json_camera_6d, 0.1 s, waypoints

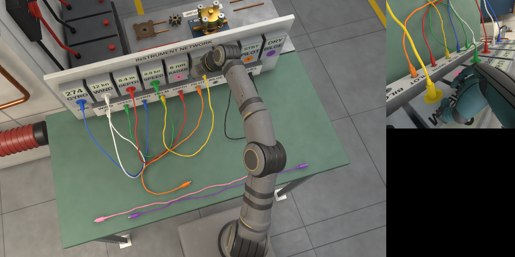R 27 -208 1118, 9 -29 95, -88 43 21, 14, tips 14 21 90, 14 58 91, 6 36 62. Base. Camera 1181, -1 -37 -93
{"arm": {"position": [0.027, -0.208, 1.118], "rotation": [0.467, 0.857, 0.219, -0.880, 0.426, 0.210], "gripper": 0.014, "thumb": [0.014, 0.021, 0.090], "index": [0.014, 0.058, 0.091], "middle": [0.006, 0.036, 0.062]}, "base": [0.000, 0.000, 0.000]}

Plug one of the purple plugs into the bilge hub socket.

{"arm": {"position": [0.027, -0.207, 1.116], "rotation": [0.460, 0.858, 0.230, -0.884, 0.418, 0.208], "gripper": 0.015, "thumb": [0.014, 0.019, 0.090], "index": [0.014, 0.061, 0.091], "middle": [0.006, 0.037, 0.061]}, "base": [0.000, 0.000, 0.000]}
